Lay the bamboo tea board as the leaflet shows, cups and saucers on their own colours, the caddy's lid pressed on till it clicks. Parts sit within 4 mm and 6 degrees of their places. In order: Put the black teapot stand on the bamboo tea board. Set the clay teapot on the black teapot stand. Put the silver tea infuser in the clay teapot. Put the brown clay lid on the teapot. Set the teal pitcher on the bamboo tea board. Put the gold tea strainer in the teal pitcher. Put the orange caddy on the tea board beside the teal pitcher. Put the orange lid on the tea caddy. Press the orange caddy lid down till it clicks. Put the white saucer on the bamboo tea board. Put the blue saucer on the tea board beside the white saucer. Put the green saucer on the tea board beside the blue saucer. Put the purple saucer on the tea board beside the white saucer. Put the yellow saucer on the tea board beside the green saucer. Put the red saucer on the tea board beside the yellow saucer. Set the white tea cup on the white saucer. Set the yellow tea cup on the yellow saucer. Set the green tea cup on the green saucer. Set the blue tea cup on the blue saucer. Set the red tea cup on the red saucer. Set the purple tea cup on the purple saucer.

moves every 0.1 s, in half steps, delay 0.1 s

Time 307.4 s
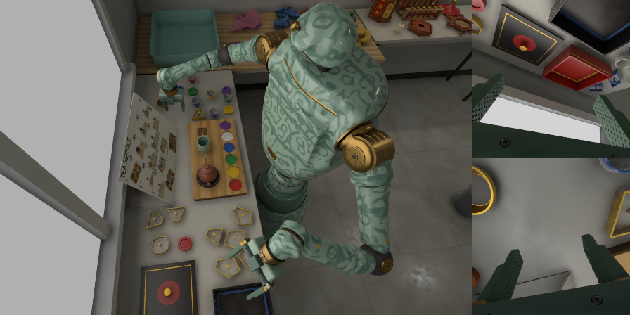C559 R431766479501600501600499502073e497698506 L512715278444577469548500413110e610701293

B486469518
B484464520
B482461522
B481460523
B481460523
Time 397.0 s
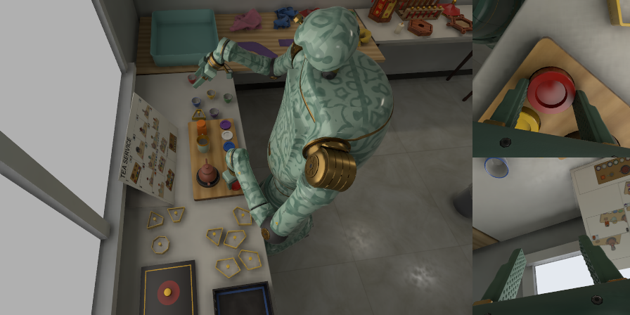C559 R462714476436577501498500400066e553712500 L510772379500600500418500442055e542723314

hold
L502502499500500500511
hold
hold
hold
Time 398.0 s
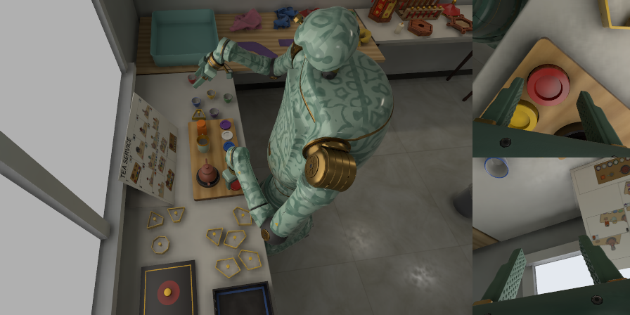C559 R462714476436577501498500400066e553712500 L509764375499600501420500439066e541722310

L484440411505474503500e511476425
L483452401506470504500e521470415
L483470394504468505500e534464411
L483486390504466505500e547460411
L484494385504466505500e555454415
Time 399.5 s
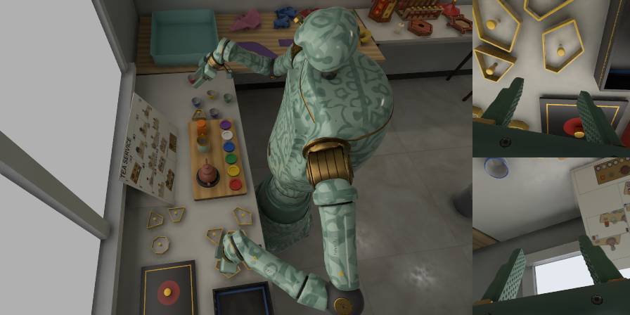C559 R462714476436577501498500400066e553712500 L499752292480598502495500400066e573684261

L498500383499466509500
L500502384498466507500
L500502384496466508500
L502502384496466508500
L505504385496466508500
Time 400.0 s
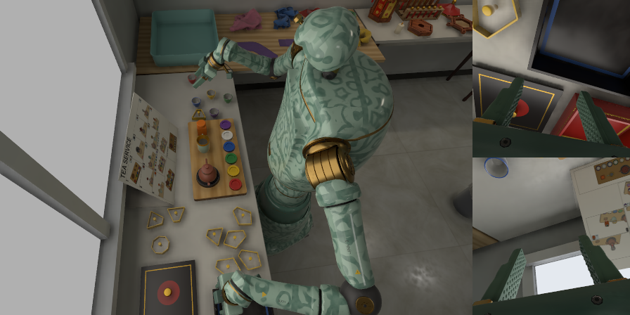C559 R462714476436577501498500400066e553712500 L498752258473596492528500404066e584682262

L505504385496464508500
L507504384496464508500
L509504384496466506500
L509506386494466506500
L511506385494466506500
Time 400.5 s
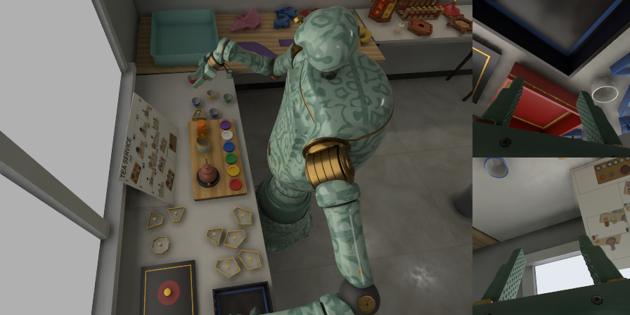C559 R462714476436577501498500400066e553712500 L499752230471594482554500416066e583684262

L512512389494466506500
L512532400496468506500
L511552417495474504500
L507556443496482501500
L505548469498490501500
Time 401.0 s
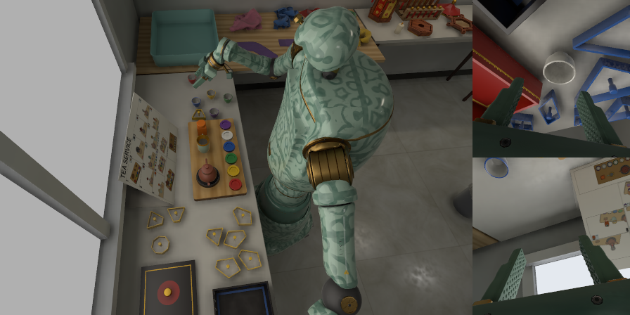C559 R462714476436577501498500400066e553712500 L502760204473592470574500433066e573687262

L502530487498496501500
hold
L499502503
hold
hold
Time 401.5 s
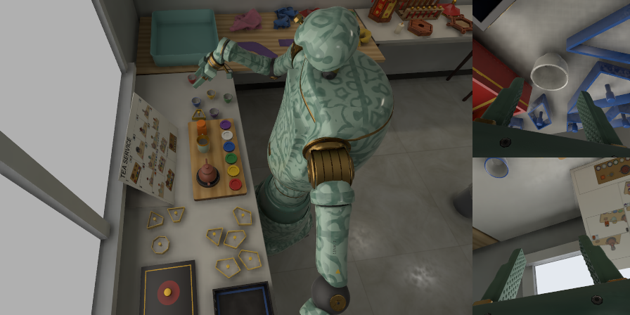C559 R462714476436577501498500400066e553712500 L503765201473591469576500435066e568690264

hold
L496510499
L491520499500498500500
L491526499
L496530501
L500526500
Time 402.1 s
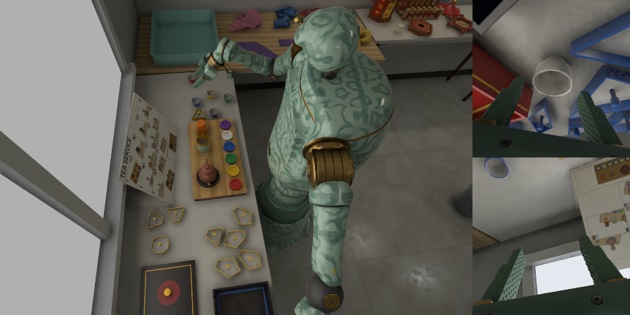C559 R462714476436577501498500400066e553712500 L501769201474591469577500436066e564692265

L502520499
L501514502
L500510500
hold
hold
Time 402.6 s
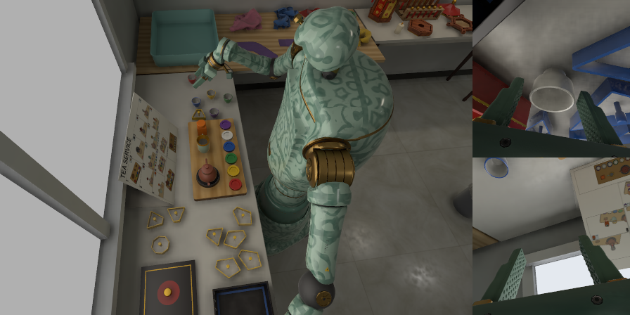C559 R462714476436577501498500400066e553712500 L501774201474591469577500436066e560695267

hold
L500498500500500500474
hold
hold
hold
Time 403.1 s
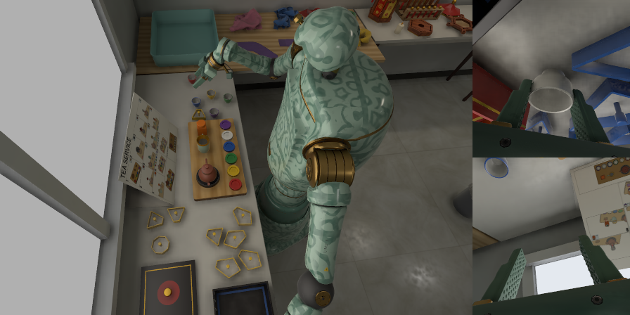C559 R462714476436577501498500400066e553712500 L501774201474591469577500436047e560695267

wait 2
L501472502500500500490
L499442504500502500500
L494420519500506500500
L486414540500510500500
L477420566502516499500e554464485
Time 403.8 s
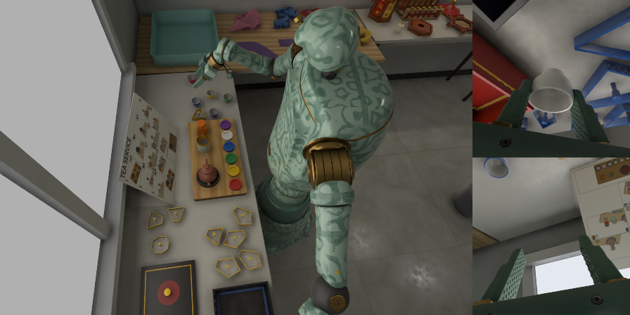C559 R462714476436577501498500400066e553712500 L500762203473591469575500434047e567690264

L473432586502522499500
L469452600502526499500
L468472609500528500500
L469484613502528499500
L470488615502528499500
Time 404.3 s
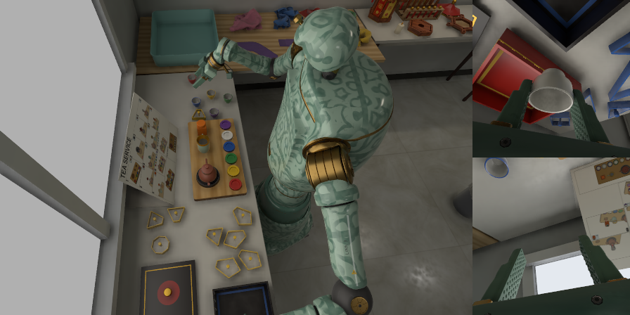C559 R462714476436577501498500400066e552712500 L493749228468591475560499420047e578684262

L472488616503530501500
L475488617503530501500
L477488617502528499500
L477488619500528500500
L477490619500530500500
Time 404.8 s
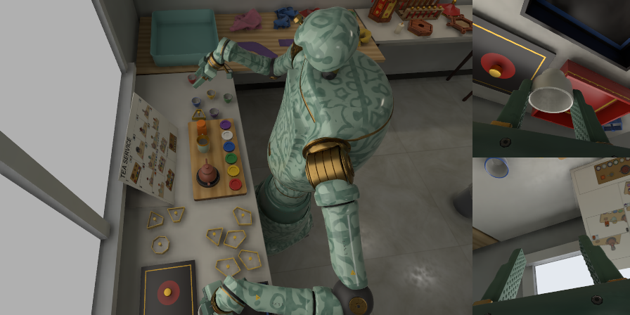C559 R462714476436577501498500400066e552712500 L486745258463591484538499407047e578683261

L481490617502530499500
L484488619503530501500e466506500
L486488618503530501500e462516506
L486490620502528499500e458528512
L488490619502528499500e454540519
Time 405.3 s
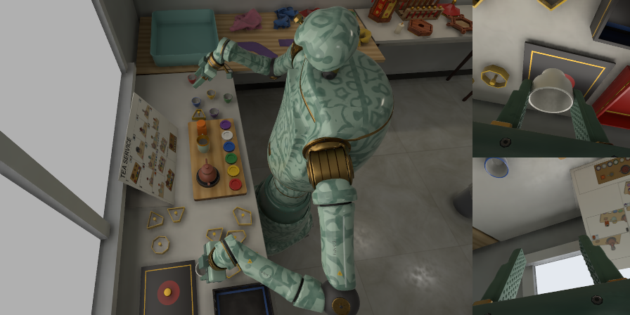C559 R462714476436577501498500400066e553711500 L482743288460591495512499401047e570684261

L490490619500530500500e454550527
L493490620502530499500e453556536
L494490619503528501500e452558545
L498490618503528501500e451556550
L500492618500528500500e449554556
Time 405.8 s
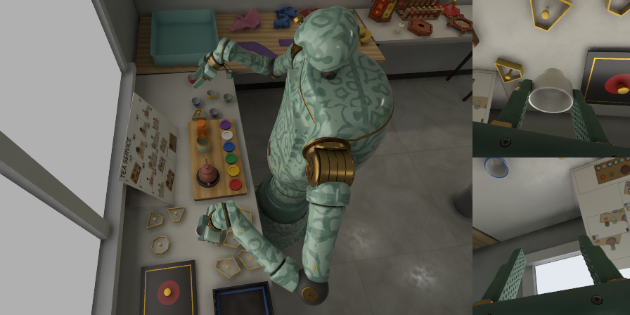C559 R462714476436577501498500400066e553712500 L480740320460591505486500401047e558697269

L500492618500528500500e444550562
L503492619502528499500e446548566
L507492618502528499500e447544572
L508492617500528500500e451536575
L510492616500528500500e452530579
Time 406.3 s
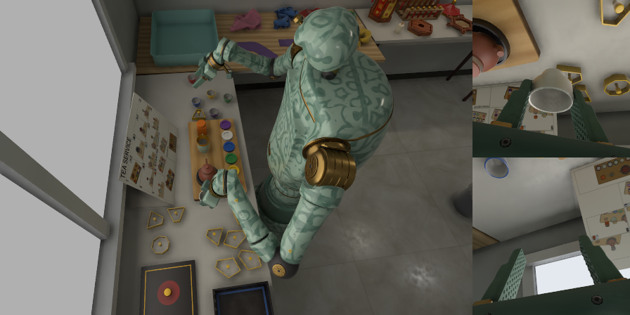C559 R462714476436577501498500400066e552712500 L480738351462591515461500408047e544711286

L512492616502528499500e456526579
L514494615502528499500e459522581
L514496615500528500500e462518584
L517498617500530500500
L520504615502530499500
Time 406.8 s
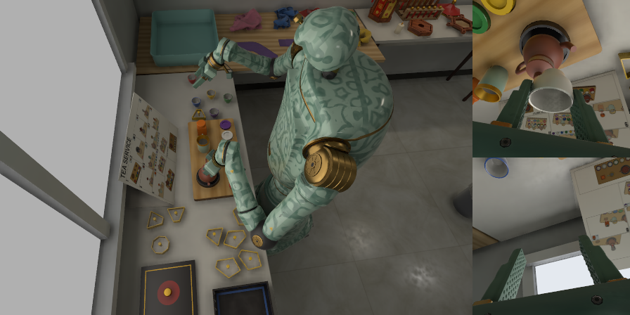C559 R462714476436577501498500400066e553712499 L483737382468592524439499421047e532717308

L522512615502528499500
L523526610503526501500
L523538604503526501500
L526546601502526499500
L526550601502526499500
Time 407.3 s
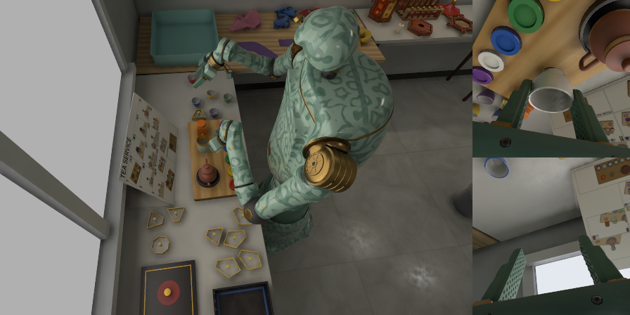C559 R462714476436577501498500400066e553711499 L489744411475592531421499439047e527719328

L526550601502524499500
L528548600502524499500
L529548598502524499500
L529548589503524501500
L523542570503518501500
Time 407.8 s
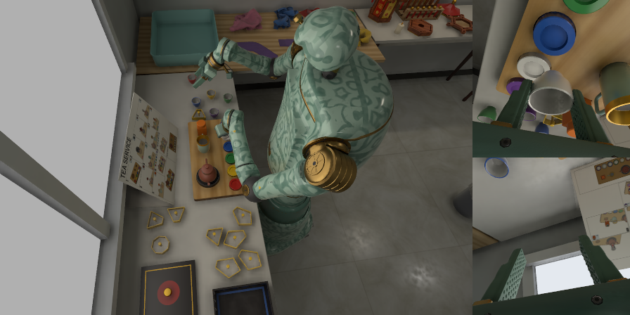C559 R462714476436577501498500400066e553711499 L496757438483592536409500458046e526717347

L516530549502512499500e493484536
L508516525502506499500e490488516
hold
hold
hold
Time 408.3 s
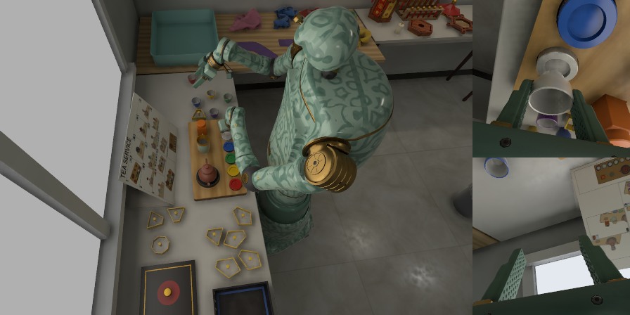C559 R462714476436577501498500400066e553711499 L499762447486591538406500466046e525713356

L499512496492500496500
L498520492488500495500e487484517
L498518494491500497500e482484510
L499514496e486490502
L500512500
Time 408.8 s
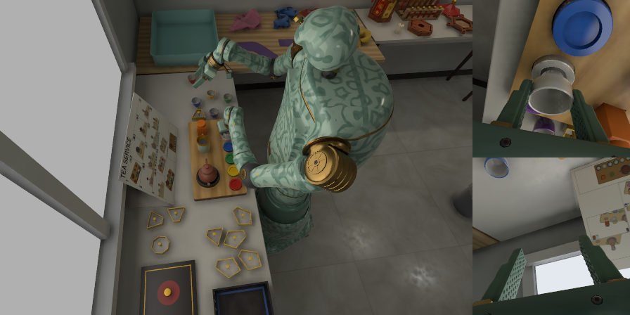C559 R462714476436577501498500400066e553711499 L499766446488594533406500466046e523711358

L500508500
hold
hold
L500500500
hold
hold
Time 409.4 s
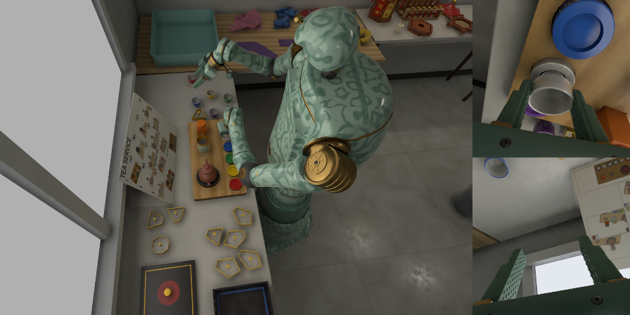C559 R462714476436577501498500400066e553711499 L499767446488594533406500466046e523711358

hold
R505516515500500494500 L500500500500500500514
R511536534499500484500 L500496500
R517558551500500475500 L502474499
R522574562501500470500 L500452494
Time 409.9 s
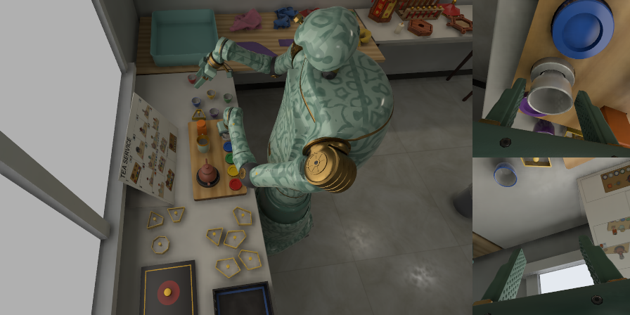C559 R463719481442582501498500400066e554711501 L499766446488594533406500466060e522711358

R523582566500500466500e513490515 L491440473503494501500
R523584566500498466500e505492509 L485438452503486501500
R522582562500498468500e498492507 L478444425504480501500
R522582562500500468500e492492507 L472454406505476503500
R522582562500500468500e482494504 L469460397506474504500
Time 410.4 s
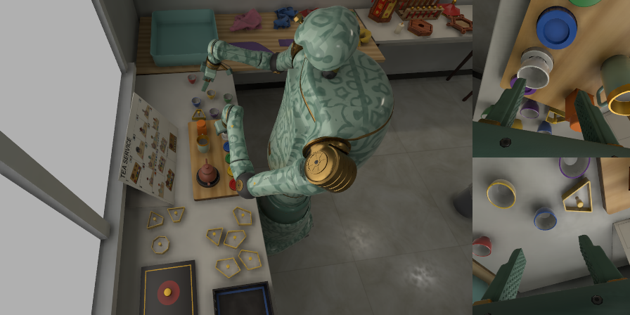C559 R469741498468595500499500400066e556708505 L495751434483593534410500456060e520712348

R522582562500500468500e476496497 L467462397506472504500
R522582560501500470500e470498493 L467462397505472503500
R520576555502500472500e467498490 L469462397505472503500
R516560543501500479500 L468464395506472504500
R511542528501500485500 L467464393506472504500
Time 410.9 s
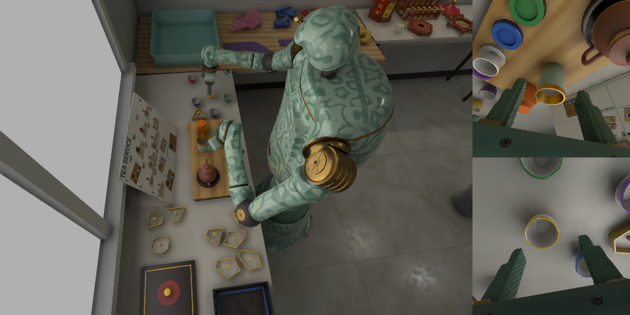C559 R474763514495600500500500400066e549707504 L487741407471590534424500435060e520714324

R506520513 L467466393504472505500
R501504504 L467466393504472505500
L467466393504472507500
L467466393504472507500
L467468393504472507500
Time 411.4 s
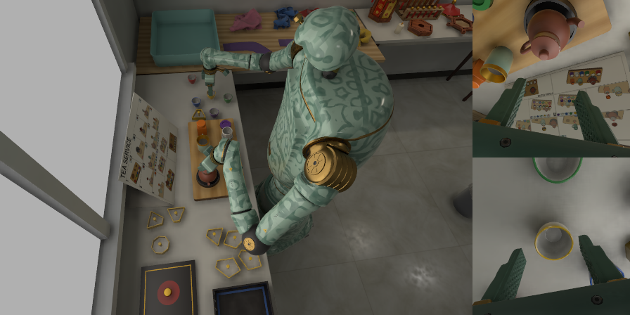C559 R475767517500600500500500400066e546706503 L478731379459586529442500418060e525710302

L467468393504474505500
L467468393502474506500
L467470391502472508500
L469470390502472508500
L469470390501472508500
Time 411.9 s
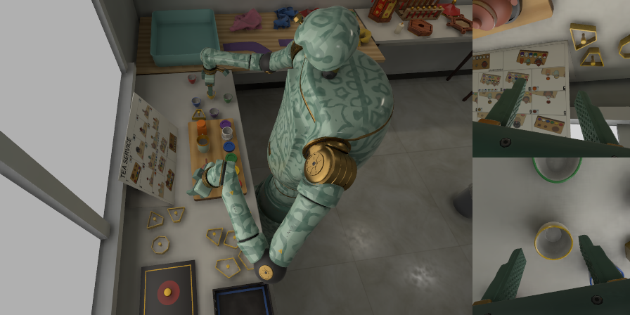C559 R475767517500600500500500400066e546706503 L469723351447583521464501407060e532701282

L469472390501472508500
L467472391501472508500
L467472393501472508500
L471476398501474508500
L477484417500480506500
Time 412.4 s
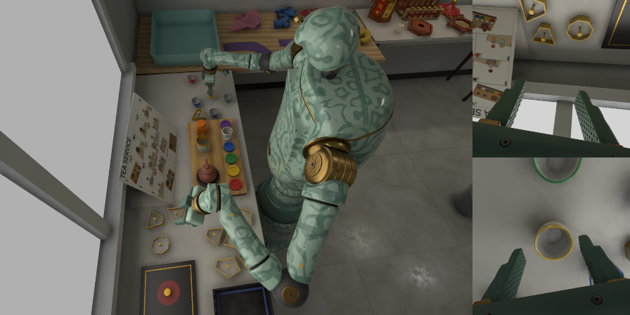C559 R475767517500600500500500400066e546706503 L461716322438578507489500401060e542688267

L485490440499486504500
L492496469501492502500
hold
hold
L500498500
R500502500 L500498500
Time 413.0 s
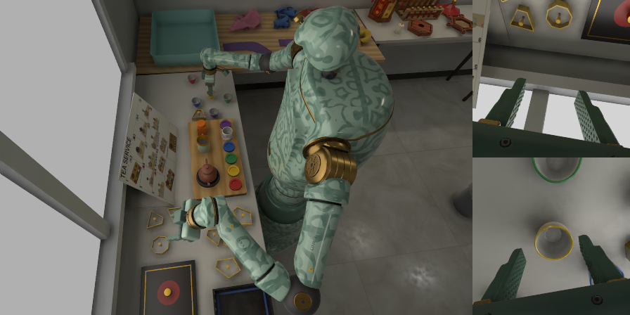C559 R475767517500600500500500400066e546706503 L458714311436577502498500400060e547682262

R499510498
R499518496500498500500
R501524496
R501524497
R502524499
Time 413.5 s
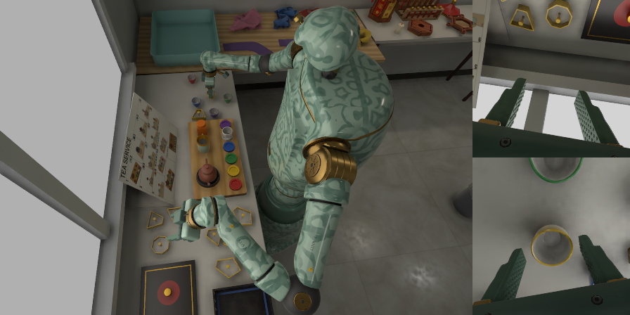C559 R475771516500600500500500400066e546707502 L458714311436577502498500400060e546682262

R500520500
R500514500
R500508500
hold
hold
